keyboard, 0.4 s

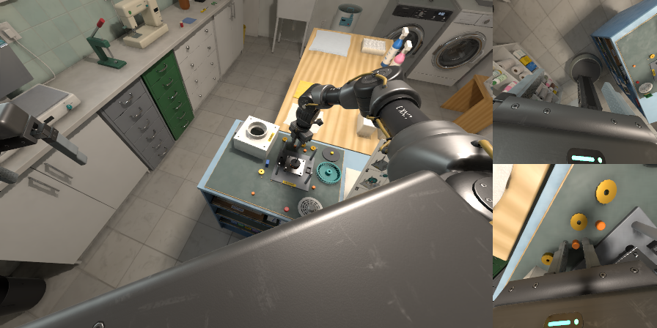R 252 712 562, 0 100 0, 50 0 -87, 28. L -386 290 174, 0 100 0, 94 0 34, 110. Base. Head -20 58. Camera 743, 0 85 53, 100 0 0

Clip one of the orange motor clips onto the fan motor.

R> f2 s1
